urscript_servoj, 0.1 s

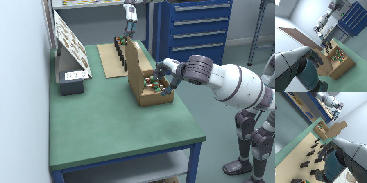R joints 65 59 -50 74 107 -71 -91, 747 -469 1020, 32 -1 -95, 6 100 1, 44, tips 22 25 153, 34 90 154, 9 90 154. L joints 46 25 -10 86 83 -83 -75, 757 184 1052, 34 -35 -87, 1 93 -37, 62, tips 21 -17 153, 34 -99 154, 9 -99 154. Torso joints 553. Base. Camera 1107 1102 1656, -22 -81 -55, -96 26 0
servoj([1.1283, 1.0363, -0.8770, 1.2837, 1.8670, -1.2317, -1.5806]) # right
rq_move(160) # right
set_thumb([0.022, 0.025, 0.153]) # right
set_index([0.034, 0.090, 0.154]) # right
set_middle([0.009, 0.090, 0.154]) # right
servoj([0.7978, 0.4406, -0.1659, 1.5062, 1.4477, -1.4508, -1.3068]) # left
rq_move(122) # left
set_thumb([0.021, -0.017, 0.153]) # left
set_index([0.034, -0.099, 0.154]) # left
set_middle([0.009, -0.099, 0.154]) # left
set_torso([0.553])
set_base([0.000, 0.000, 0.0000])

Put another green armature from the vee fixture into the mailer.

servoj([1.1516, 1.0336, -0.8656, 1.1523, 1.8875, -1.2889, -1.7240]) # right
set_middle([0.009, 0.091, 0.154]) # right
servoj([0.7997, 0.4404, -0.1664, 1.5057, 1.4473, -1.4513, -1.3059]) # left
rq_move(121) # left
set_index([0.034, -0.099, 0.155]) # left
